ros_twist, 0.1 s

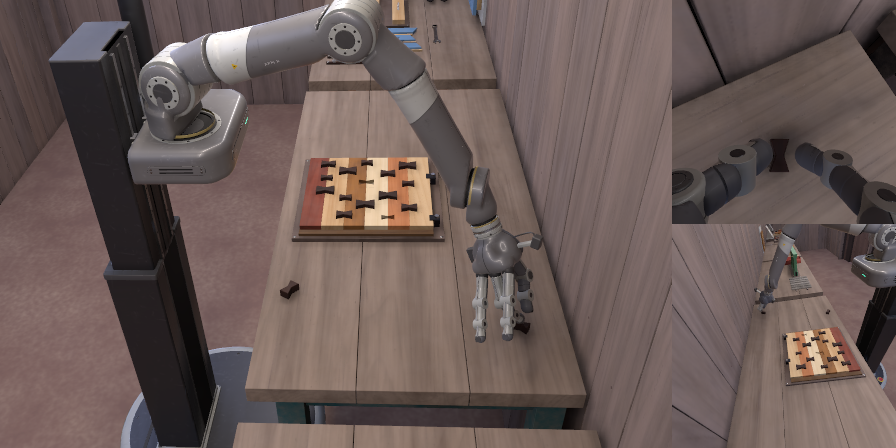R 756 -205 57, 40 -36 -84, -53 -84 11, 18, tips 0 -22 176, 30 123 158, 0 19 178, -30 124 157. Base. Camera 483 -1270 1077, -8 80 -60, 100 6 -4

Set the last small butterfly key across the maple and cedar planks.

twist: {linear: {x: 0.000, y: 0.000, z: 0.000}, angular: {x: 0.09, y: 0.18, z: 0.00}}
gripper: {position: 0.019}
thumb: {thumb_x: 0.000, thumb_y: 0.000, thumb_z: 0.000}
index: {index_x: 0.000, index_y: 0.000, index_z: 0.000}
middle: {middle_x: 0.000, middle_y: 0.014, middle_z: 0.000}
ring: {ring_x: 0.000, ring_y: 0.000, ring_z: 0.000}
cmd_vel: {linear: {x: 0.000, y: 0.000}, angular: {z: 0.00}}
